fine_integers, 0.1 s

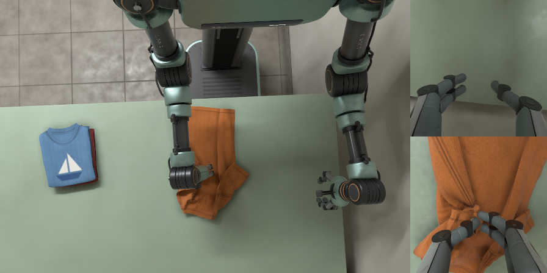R 486 -126 32, 0 24 -97, -26 94 23, 0, tips 0 -5 142, 12 6 145, -12 6 145. L 560 270 122, 9 -14 -99, -100 0 -9, 44, tips 0 31 146, 12 -30 147, -12 -30 147. Base. Camera 427 -124 1215, -6 1 -100, 5 100 1
48570,-12619,3193,-3983,30591,3769,0,0,-520,14239,1151,627,14473,-1152,611,14459,55965,26973,12243,21799,-21920,2517,4352,0,3072,14571,1152,-2986,14679,-1152,-2995,14663,0,0,0

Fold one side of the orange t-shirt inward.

48577,-12605,3208,-3986,30587,3765,1157,0,-1581,14545,1152,1446,14680,-1152,1428,14664,55961,26976,12245,21797,-21920,2520,4387,0,3047,14569,1151,-2948,14673,-1151,-2957,14657,1,2,1
